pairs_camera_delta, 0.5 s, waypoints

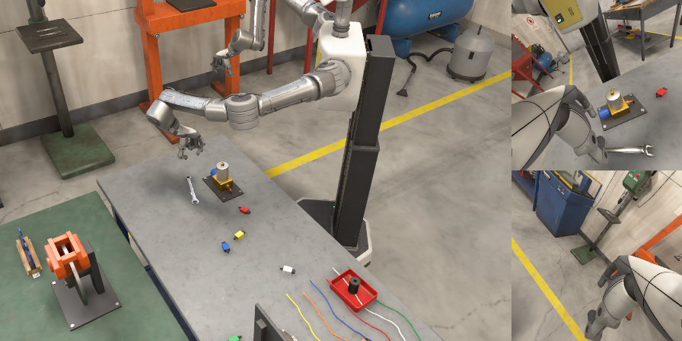R -161 -456 2261, -2 78 63, -79 -40 46, 32, tips 14 18 123, 17 84 124, 7 47 80, -10 43 71. L -249 -55 1857, 3 87 49, -77 33 -55, 24, tips 15 -23 122, 17 -79 124, 7 -47 80, -11 -44 71. Base. Camera 1299, 3 -77 -63

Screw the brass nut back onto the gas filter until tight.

R: position x=+0 y=+0 z=+0 grip=+1 thumb thumb_x=+0 thumb_y=+0 thumb_z=+0 index index_x=-1 index_y=+0 index_z=+0 middle middle_x=+0 middle_y=+0 middle_z=+0 ring ring_x=+0 ring_y=+0 ring_z=+0 | L: position x=+15 y=-23 z=-27 rotation rx=+4.1 ry=-8.8 rz=-5.2 grip=+10 thumb thumb_x=-1 thumb_y=+7 thumb_z=+2 index index_x=+0 index_y=-7 index_z=+2 middle middle_x=+0 middle_y=+0 middle_z=+0 ring ring_x=+0 ring_y=+0 ring_z=-1 | base forward=+0 left=+0 turn_left=+0.0
